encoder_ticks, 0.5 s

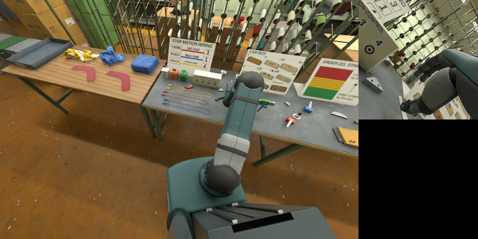R joints 30 57 95 -53 -10, 690 -359 80, 54 -44 -72, 70 -25 67, 55, tips 15 12 125, 22 82 125, 4 82 125. Torso joints 619. Base. Camera 10 162 758, 55 -9 -83, -16 -99 0
2394,2699,3134,1446,1933,55,15,12,125,22,82,125,4,82,125,619,0,0,2048

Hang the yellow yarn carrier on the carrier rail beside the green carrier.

2402,2678,3125,1538,1829,55,15,12,125,22,82,125,4,82,125,619,0,0,2048
